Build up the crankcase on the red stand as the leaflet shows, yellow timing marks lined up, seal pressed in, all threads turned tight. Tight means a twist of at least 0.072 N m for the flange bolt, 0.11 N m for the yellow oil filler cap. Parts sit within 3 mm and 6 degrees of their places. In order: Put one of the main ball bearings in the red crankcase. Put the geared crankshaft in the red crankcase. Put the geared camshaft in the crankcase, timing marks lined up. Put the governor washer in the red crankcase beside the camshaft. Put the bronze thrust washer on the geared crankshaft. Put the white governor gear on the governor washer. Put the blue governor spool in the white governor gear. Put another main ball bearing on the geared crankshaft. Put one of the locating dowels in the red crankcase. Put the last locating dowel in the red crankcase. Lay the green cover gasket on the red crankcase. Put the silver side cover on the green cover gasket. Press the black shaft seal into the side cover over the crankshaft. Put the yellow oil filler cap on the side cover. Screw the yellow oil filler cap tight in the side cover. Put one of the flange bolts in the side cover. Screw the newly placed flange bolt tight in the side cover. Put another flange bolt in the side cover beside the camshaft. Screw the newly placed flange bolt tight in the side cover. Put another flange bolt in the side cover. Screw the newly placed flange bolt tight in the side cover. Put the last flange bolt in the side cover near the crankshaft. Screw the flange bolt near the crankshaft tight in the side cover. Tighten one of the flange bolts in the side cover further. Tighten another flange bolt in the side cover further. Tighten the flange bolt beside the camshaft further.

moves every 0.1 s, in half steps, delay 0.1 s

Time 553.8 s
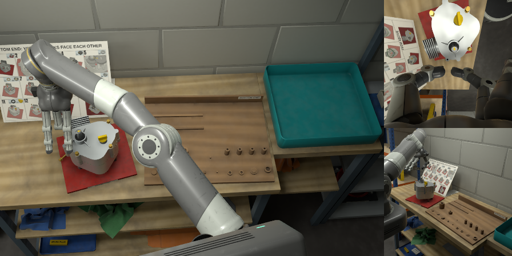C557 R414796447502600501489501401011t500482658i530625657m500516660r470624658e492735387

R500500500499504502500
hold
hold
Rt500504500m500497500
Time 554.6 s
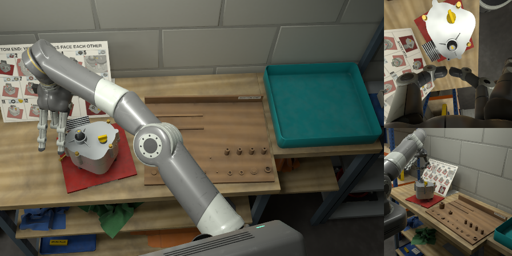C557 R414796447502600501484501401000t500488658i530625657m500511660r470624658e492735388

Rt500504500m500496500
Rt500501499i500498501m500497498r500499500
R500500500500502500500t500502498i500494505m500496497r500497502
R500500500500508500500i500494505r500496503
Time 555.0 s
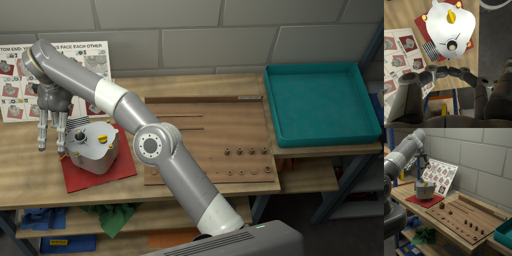C557 R414796447502600501483501401000t500489658i530622659m500509660r470620661e492735388

R500500500500540500500t500502499i500495504m500496498r500499501e501508502
R500500500502576501500i500494505r500501499
R502500501502592501500i500494504
R502498501502594501500t500501499i500494504r500501499
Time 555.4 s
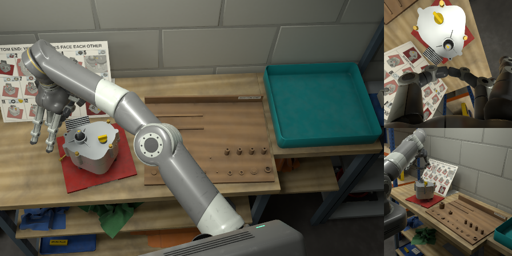C557 R414796447502600501439502421000t500489658i530615665m500509660r470615665e492735388

R500498500502570501500i500496503m500497498
R500500500500530500500i500498502m500497499r500503498
Rt500501499
hold
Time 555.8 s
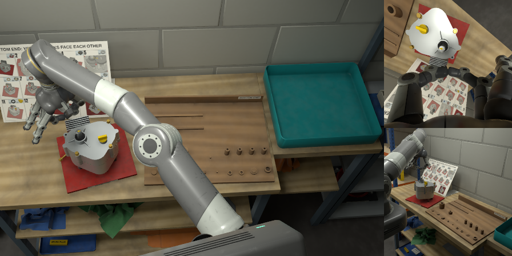C557 R414796447502600501417502444000t500489658i530611667m500509660r470616665e492735388

hold
R500498500500496500500t500500499i500501499m500499498r500501499
R500498500500490500500t500496500i500507495m500504500r500504496
R500498500500464500500t500493500i500512491m500508500r500507494
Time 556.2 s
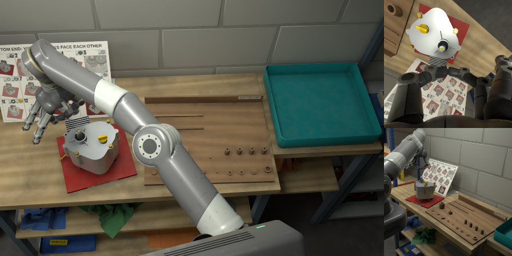C557 R414796447502600501419502441000t500488657i530613666m500510660r470617663e492735387

R500498500500430500500t500493500i500512491m500508500r500508493
R502500501498410499500r500505496
R502502499498406499500m500502500e502504507
R501502498498404499500
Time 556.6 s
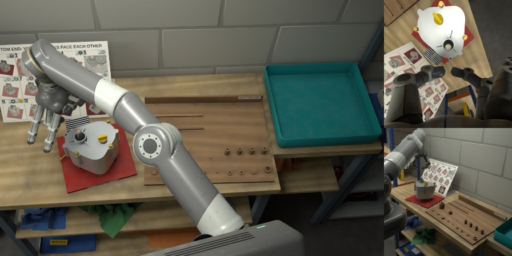C557 R414796447502600501469501405012t500481657i530623658m500517660r470625657e492735388

R502500501498404499500
R502498501500420500500t500500501i500502498
R500500500500458500500
hold
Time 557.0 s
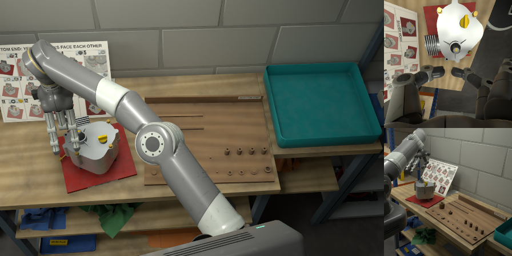C557 R414796447501600501525501403013t500481658i530623659m500517660r470625657e493734388

hold
hold
R502498501500516500500t500505500i500502498m500495501
R502500501500528500500
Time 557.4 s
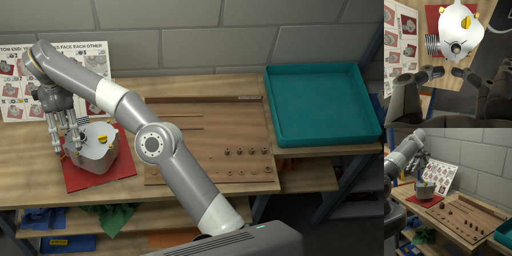C557 R414796447501600501520500402011t500482658i530623659m500516660r470625657e493735388

R500500500500524500500t500505500m500495500
R500500500500520500500t500504500m500494500
R500500500502544501500t500504500m500494500
R500500500502574501500t500504500e501504504
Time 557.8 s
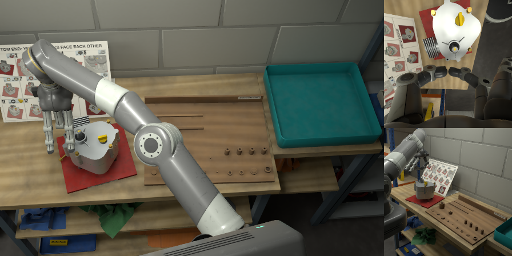C557 R414796447502600501495501400000t500487658i530622659m500509661r470625657e493735388

R500498500502588501500t500500499m500498499
R500500500502590501500t500502498i500501499m500496497r500498502
R500500500502590501500i500498501m500495497r500495504
R500498500502584501500i500497502m500496498r500494505
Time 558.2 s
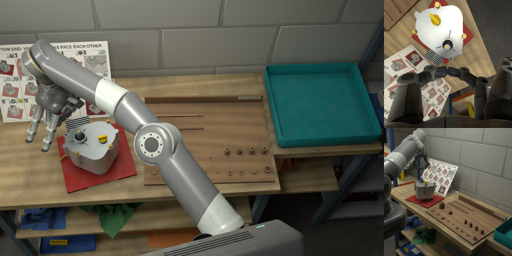C557 R414796447502600501432502427000t500488658i530620661m500508660r470622659e492735388

R500500500500552500500t500502499i500498502
Ri500501499r500494505
Ri500502498r500494504
Rr500496503
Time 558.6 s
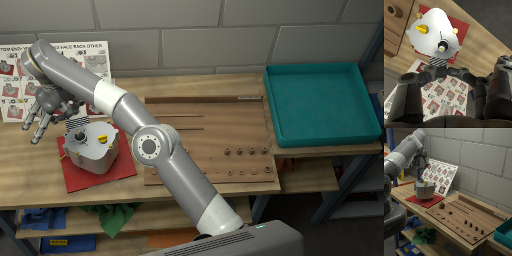C557 R414796447502600501417502444000t500488658i530614666m500508660r470615665e491736387

Ri500505496
R500498500500494500500t500499500i500505496m500500499r500503498
R500496500500482500500t500495500i500505496m500506500r500507494
R501498498500452500500t500493500i500505496m500509500r500510492
